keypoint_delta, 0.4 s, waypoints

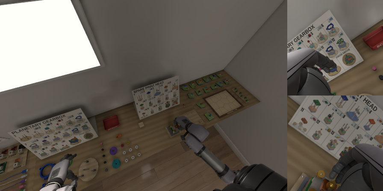R 254 778 217, 1 100 0, -35 1 94, 20, tips 15 29 124, 22 64 126, 5 64 125, -11 40 63, -27 39 56. L -380 690 -34, 0 100 0, 47 0 -88, 96, tips 15 12 123, 26 -105 124, 5 -106 125, -16 -106 122, -40 -102 103. Base. Head -28 58. Camera 910, 0 85 53, 100 0 0

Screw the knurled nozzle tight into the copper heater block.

R500499501523500525474499474t500500500i500500500m500500500r500500503l500499503 L500500500500500500500500500 B500500500
